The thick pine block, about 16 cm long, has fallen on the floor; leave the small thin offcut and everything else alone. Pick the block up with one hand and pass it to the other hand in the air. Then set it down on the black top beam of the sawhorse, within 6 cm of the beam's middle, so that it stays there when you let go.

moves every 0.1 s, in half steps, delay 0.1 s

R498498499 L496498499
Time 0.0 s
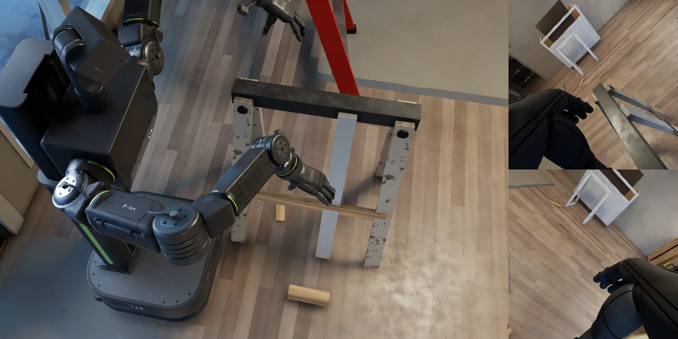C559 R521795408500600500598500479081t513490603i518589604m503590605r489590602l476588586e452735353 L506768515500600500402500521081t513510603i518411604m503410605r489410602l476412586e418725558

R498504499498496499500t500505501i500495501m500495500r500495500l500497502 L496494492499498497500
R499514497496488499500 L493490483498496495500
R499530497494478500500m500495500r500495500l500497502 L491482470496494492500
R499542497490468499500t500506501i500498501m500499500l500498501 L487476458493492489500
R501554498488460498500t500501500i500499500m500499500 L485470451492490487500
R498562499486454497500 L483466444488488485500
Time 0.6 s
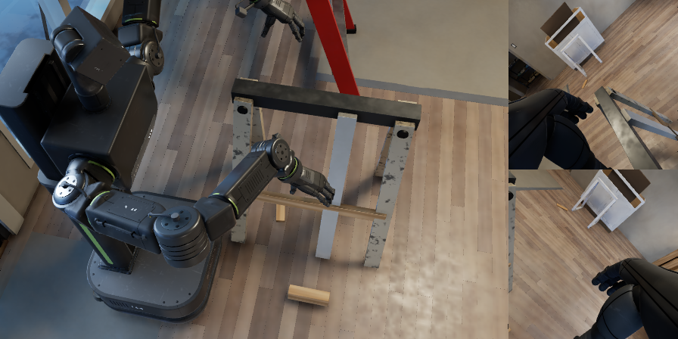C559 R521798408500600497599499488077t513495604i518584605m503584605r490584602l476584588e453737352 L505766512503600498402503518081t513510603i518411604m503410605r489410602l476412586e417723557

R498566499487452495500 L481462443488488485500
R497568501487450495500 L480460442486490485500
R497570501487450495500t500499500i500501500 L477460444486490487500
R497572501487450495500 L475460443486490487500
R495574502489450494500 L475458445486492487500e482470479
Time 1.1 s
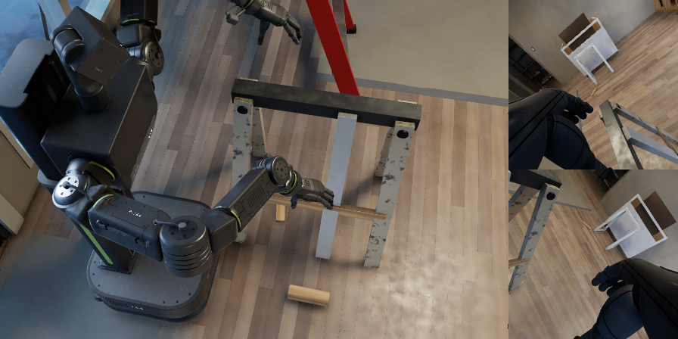C559 R521813408506599487597497524076t513495604i518583605m503584605r490584602l476584588e454745350 L502758499515598490402516509081t513510603i518411604m503410605r489410602l476412586e414717554

R495574502489450494500 L475456445485492488500
R492576504489450494500 L473456449483494488500
R494576504490450492500 L473456450482494490500
R494580506490450492500 L470456452480494489500
R494582506491450490500 L469454454480494491500
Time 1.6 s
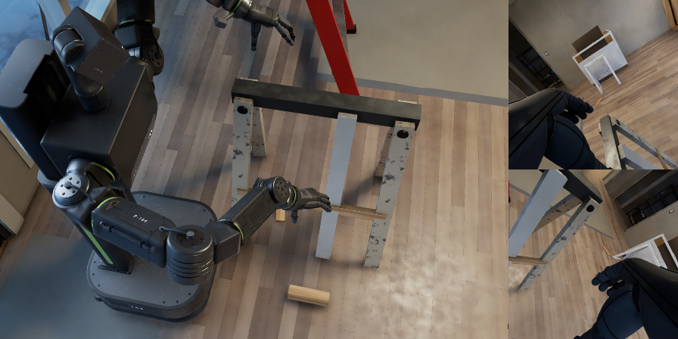C559 R521827408514598483585497553077t513495604i518584605m503584605r490584602l476584588e455751349 L498751490523596482403524502081t513510603i518411604m503410605r489410602l476412586e410713551

R491584508491450490500 L467452453480496491500
R489586507491450490500 L467452455479496493500
R489586509491450490500 L466452459479498493500e495504502
R488588511491450489500 L465450461479498495500e499510508
R487590513489452488500 L462450462478498497500e497510508
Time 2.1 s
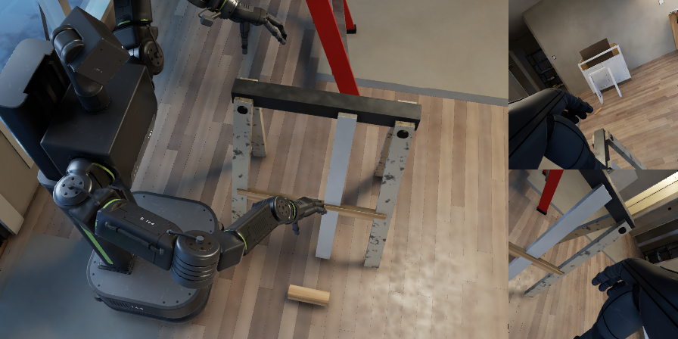C559 R520843410526595483561497579077t513495604i518584605m503584605r490584602l476584588e456760350 L493741480529591470404529495081t513510603i518411604m503410605r489410602l476412586e406711549

R487592513490452486500 L462450464477498499500
R488590511490454486500 L463452466477498499500
R488580511492458487500 L465456471479500499500
R489566509495466490500 L472464478484500499500
R489550509496474492500 L478474484487500500500
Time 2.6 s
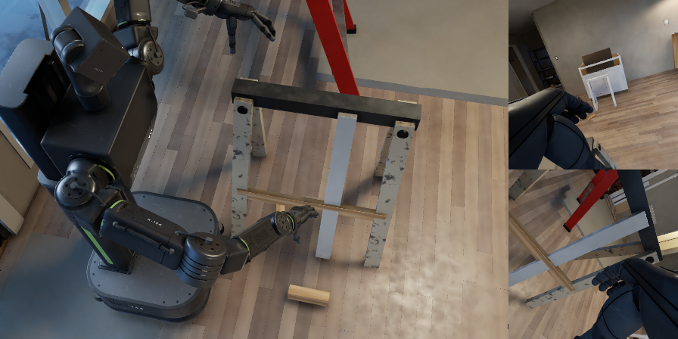C559 R519861412539591488532499595077t513495604i518584605m503584605r490584602l476584588e458772354 L486732473532585457405530489081t513510603i518411604m503410605r489410602l476412586e404712549

R492534506498484495500 L484482490
hold
hold
hold
hold
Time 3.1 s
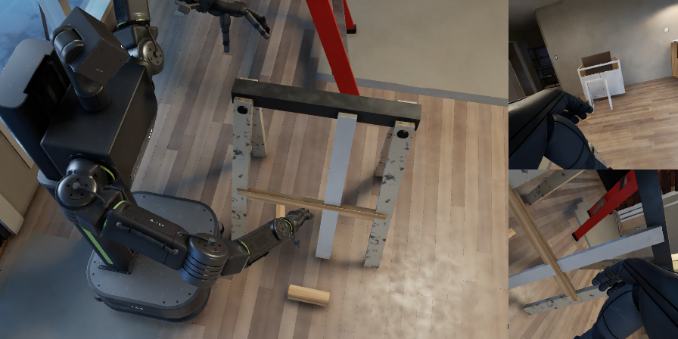C559 R518868414543590491521500598077t513495604i518584605m503584605r490584602l476584588e458777356 L484728471532582453405529488081t513510603i518411604m503410605r489410602l476412586e403712549

hold
hold
L496498499
R499496497 L494498498
hold
hold
R498498499
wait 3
R498502499 L497502497
R498508499e499510502 L497508497e502508501
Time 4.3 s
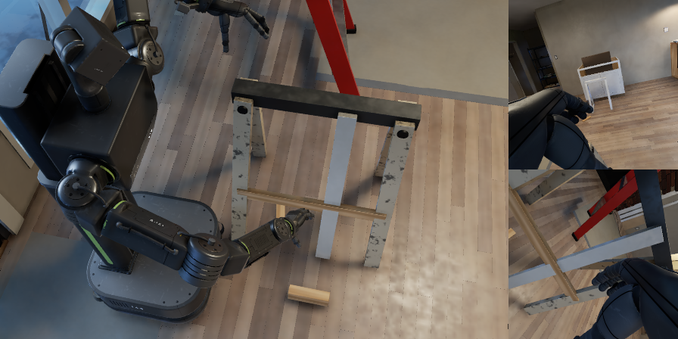C559 R518868414543590491521500598077t513495604i518584605m503584605r490584602l476584588e458777356 L483728471532582453405529488081t513510603i518411604m503410605r489410602l476412586e403712549

R498518499e499520502 L498518499e502518501
R498526499e500528500 L498526499e502530501
R498534499e500536500 L498534499e500538500
R498542499e502544501 L496542499e500544500
R498550499e501552503 L496552499e500550500
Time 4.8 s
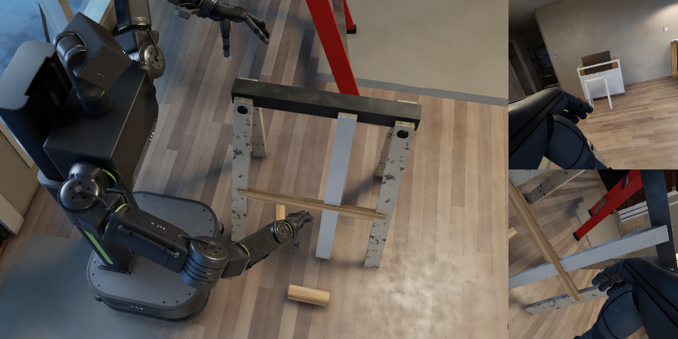C559 R518873414543590491521500598077t513495604i518584605m503584605r490584602l476584588e458781356 L483733471532582453405529488081t513510603i518411604m503410605r489410602l476412586e403716549

R498558499e501560504 L496560499e500554500
R498566499e501568504 L498566499e501558503
R498566499e499566504 L498564499e502558501
R498564499e499564504 L498562499e502558501
R498558499e501560503 L498558499e500556500
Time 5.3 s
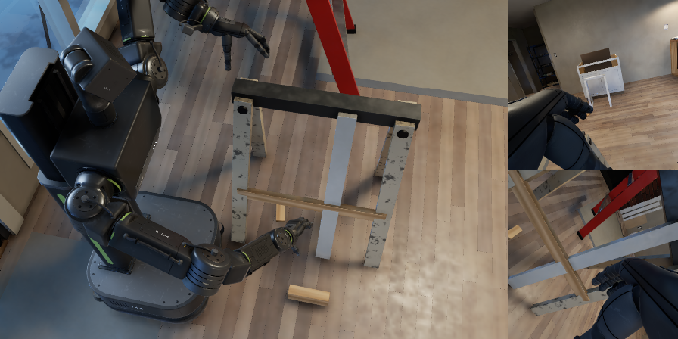C559 R518885414543590491521500598077t513495604i518584605m503584605r490584602l476584588e458793356 L483745471532582453405529488081t513510603i518411604m503410605r489410602l476412586e403727549

R500554500e501556503 L496556499e500556500
R500554500e500556500 L496554499e500556500
R500554500e500556500 L497554497e500556500
R498556499e500558500 L499556497e500558500
R498558499e500560500 L498558499e500560500
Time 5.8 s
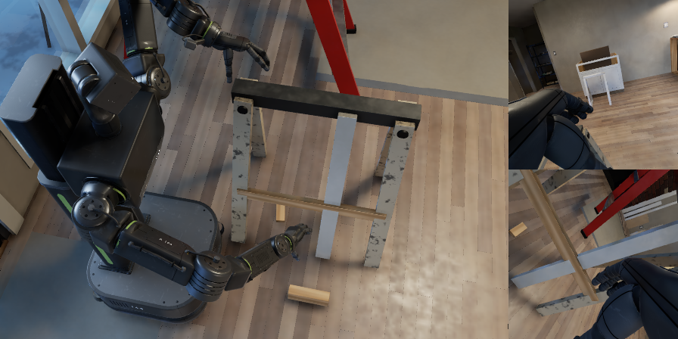C559 R518897414543590491521500598077t513495604i518584605m503584605r490584602l476584588e458804357 L483757471532582453405529488081t513510603i518411604m503410605r489410602l476412586e403738550

R498560499e500560500 L498560499e500560500
R498562499e499562502 L498560499e500560500
R498558499e501560503 L498558499e502560501
R498558499e499560502 L498560499e502560501
R498556499e500558500 L496556499e500558500
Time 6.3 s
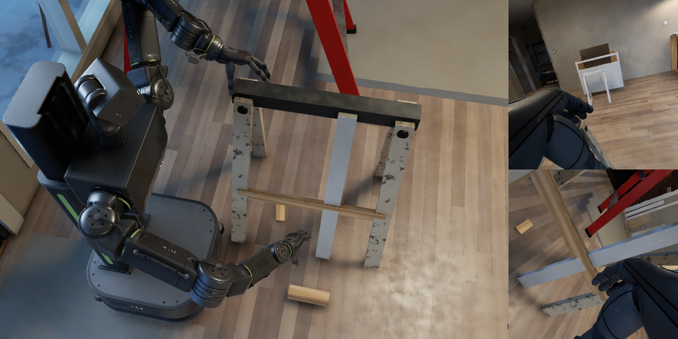C559 R518909414543590491521500598077t513495604i518584605m503584605r490584602l476584588e458816357 L483769471532582453405529488081t513510603i518411604m503410605r489410602l476412586e403750549

R498558499e499560502 L496558499e500558500
R498558499e499558502 L496556499e500558500
R500556500e501558503 L498556499e500558500
R500558500e501560503 L498558499e500558500
R500556500e500558500 L498556499e500558500
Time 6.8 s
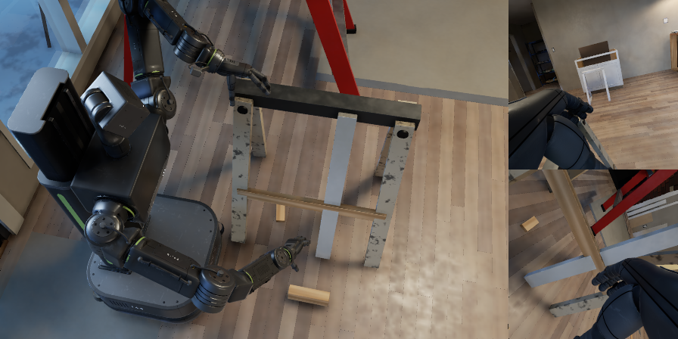C559 R518920414543590491521500598077t513495604i518584605m503584605r490584602l476584588e458828357 L483780471532582453405529488081t513510603i518411604m503410605r489410602l476412586e403762550

R498558499e500560500 L498558499e502558501
R498556499e500558500 L499556497e502558501
R498558499e500558500 L499558497e502558501
R500558500e500560500 L498558499e500558500
R500558500e499560502 L498560499e500558500
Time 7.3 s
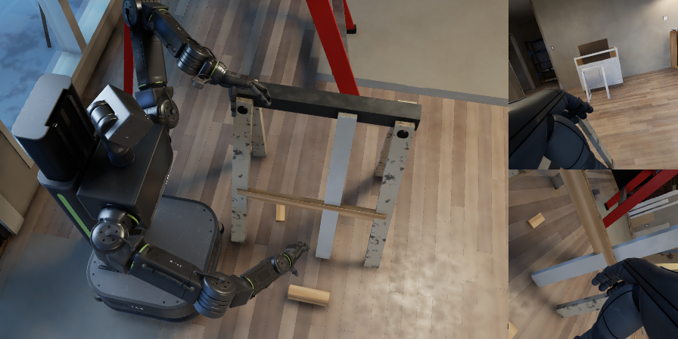C559 R518932414543590491521500598077t513495604i518584605m503584605r490584602l476584588e458840357 L483792470532582453405529488081t513510603i518411604m503410605r489410602l476412586e403774549

R500558500e499560502 L498558499e500558500
R498558499e500558500 L496558499e500558500
R498556499e500558500 L496556499e500558500
R498558499e500558500 L496558499e500558500
R500554500e500556500 L498556499e500558500
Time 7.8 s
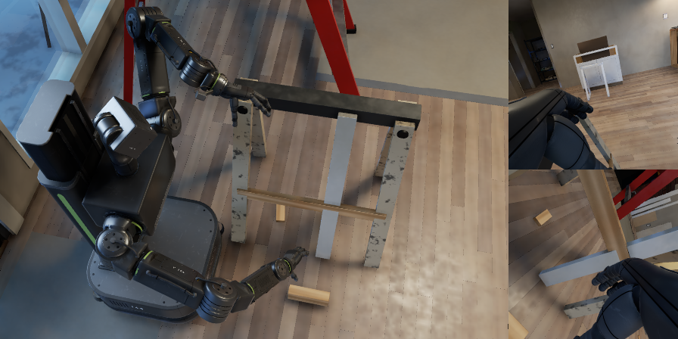C559 R518944414543590491521500598077t513495604i518584605m503584605r490584602l476584588e458852357 L483804471532582453405529488081t513510603i518411604m503410605r489410602l476412586e403786549

R500558500e501558503 L498558499e500558500
R500556500e502556501 L498556499e500558500
R498558499e499560502 L498558499e500558500
R498556499e500558500 L498556499e502558501
R498556499e500558500 L498556499e502558501
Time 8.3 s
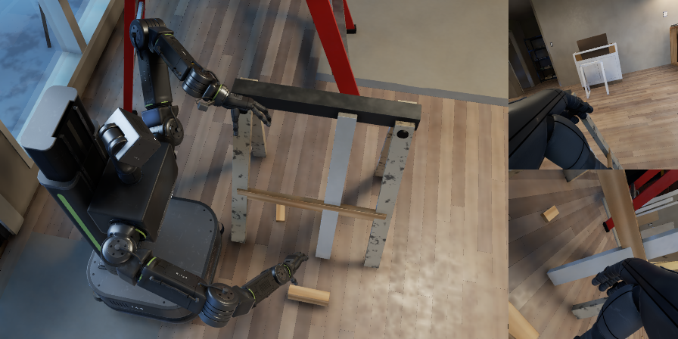C559 R518955414543590491521500598077t513495604i518584605m503584605r490584602l476584588e458863357 L483815471532582453405529488081t513510603i518411604m503410605r489410602l476412586e403797549

R500554500e500556500 L498552499e500558500
R500548500e501550498 L498548499e501558498
R500540500e501544498 L498540499e501552498
R498532499e501534498 L498532499e501540498
R498524499 L498524499e500526500
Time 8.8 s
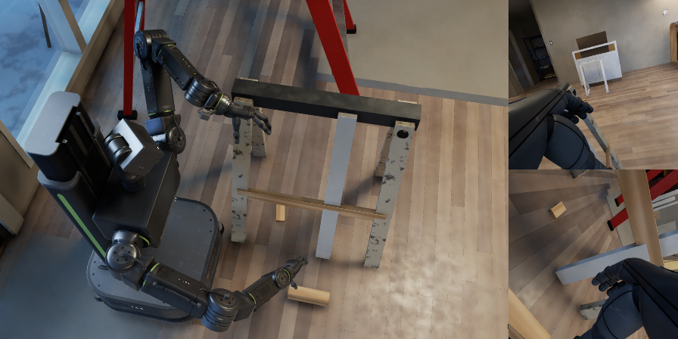C559 R518965414543590491521500598077t513495604i518584605m503584605r490584602l476584588e458874356 L483825471532582453405529488081t513510603i518411604m503410605r489410602l476412586e403809549

L498516499e500514500
hold
hold
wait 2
R500504500 L498504499
R500516500e499518502 L498514499e500516500
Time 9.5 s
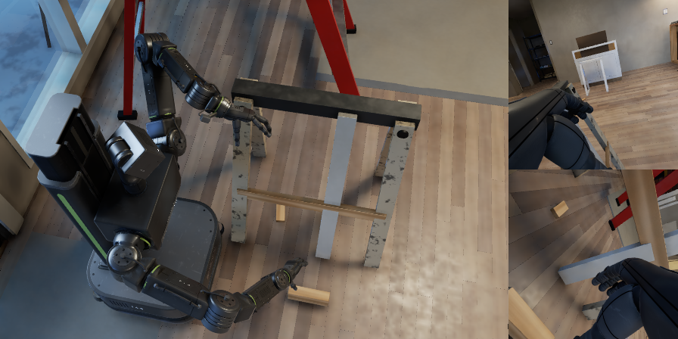C559 R517968414543590491521500598077t513495604i518584605m503584605r490584602l476584588e458877356 L483828471532582453405529488081t513510603i518411604m503410605r489410602l476412586e403812549

R500532500e500534500 L499530497e500532500
R498550499e500552500 L499550497e500550500
R498564499e499564502 L499564497e502560501
R500572500e499572504 L498572499e499564502
R500572500e499572504 L498570499e499564502
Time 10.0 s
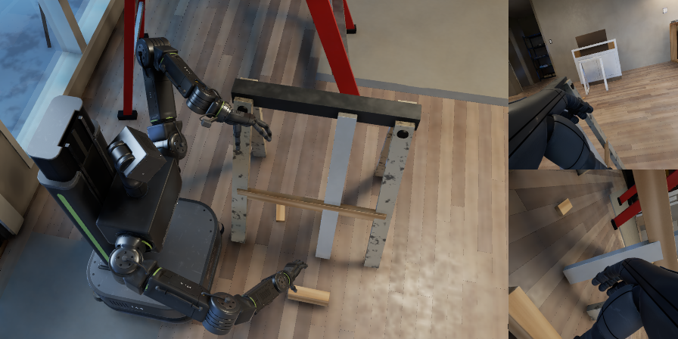C559 R518975413543590491521500598077t513495604i518584605m503584605r490584602l476584588e458884356 L483835470532582453405529488081t513510603i518411604m503410605r489410602l476412586e403818549

R500566500e499568502 L498564499e499562502
R500560500e500562500 L498560499e499560502
R500558500e500560500 L498558499e500560500
R500554500e500556500 L498554499e500560500
R498544499e501546498 L498544499e501556498
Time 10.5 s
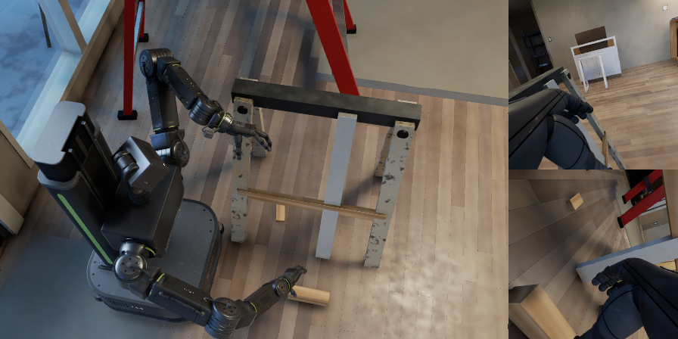C559 R518988414543590491521500598077t513495604i518584605m503584605r490584602l476584588e458897357 L483848470532582453405529488081t513510603i518411604m503410605r489410602l476412586e403831549

Le501538498
hold
R500502500
hold
hold
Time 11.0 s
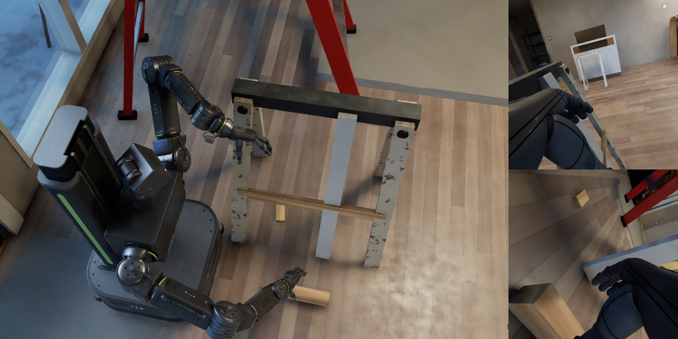C559 R517994413543590491521500598077t513495604i518584605m503584605r490584602l476584588e458903356 L483854471532582453405529488081t513510603i518411604m503410605r489410602l476412586e403838549

R506518502t500505500i500495500m500495500r500495500l500499501
R512538502i500490500m500490500r500490500l500494503
R518568502t500505500m500495500r500495500l501492503
R522586499501500498500t500505500i500497500m500495500r500495500l501496502
R520586498t500505500i500498500m500497500l500497501
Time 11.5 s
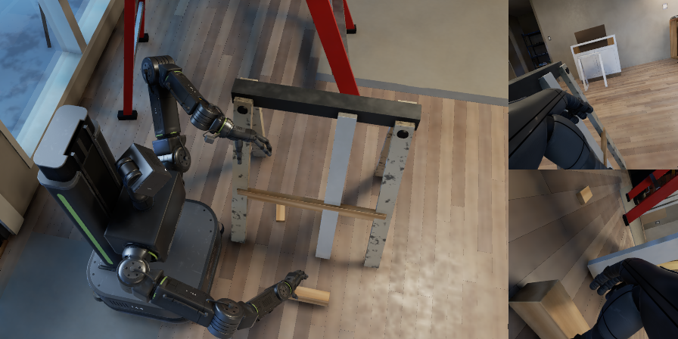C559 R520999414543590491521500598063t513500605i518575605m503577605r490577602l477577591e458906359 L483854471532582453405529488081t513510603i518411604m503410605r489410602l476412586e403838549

R515576499i500498500m500499500r500494500l500496501
R509556499t500515500i500491500m500496500r500494500l500494501
R507540498t500504500i500497500m500495500r500496500l500494500
R504524499t500504500i500496500r500495500l500496500
Rt500503500i500495500m500495500r500495500l500496500
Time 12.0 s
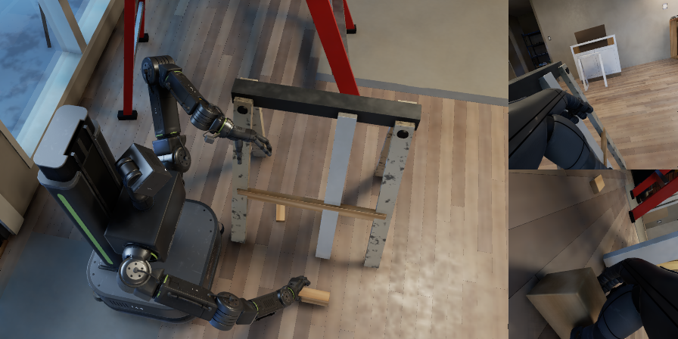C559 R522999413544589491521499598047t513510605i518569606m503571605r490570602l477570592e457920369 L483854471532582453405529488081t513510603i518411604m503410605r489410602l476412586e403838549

Ri500495500m500495500r500495500l500495500
Ri500495500m500495500r500495500l500495500
Rt500498500i500494500m500495500r500495500l500496500
Ri500494500m500495500r500495500l500495500
Ri500494500m500495500r500495500l500495500
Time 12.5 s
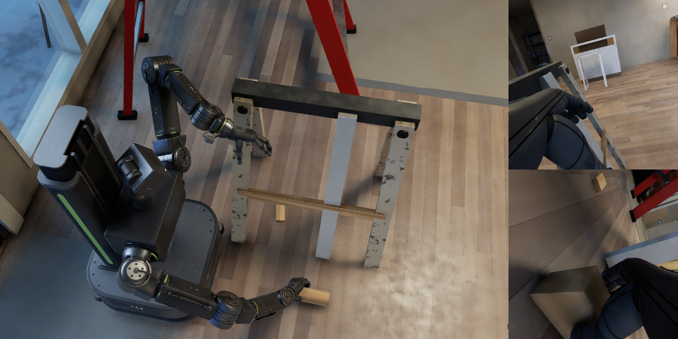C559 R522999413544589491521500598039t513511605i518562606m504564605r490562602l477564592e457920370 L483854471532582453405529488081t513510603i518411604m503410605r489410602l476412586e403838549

Ri500494500m500495500r500495500l500495500
Ri500499500m500495500r500495500l500495500
Rm500495500r500494500l500495500
Rm500495500r500500499l500495500
Rt500506499i500495499m500499499r500498499l500496500
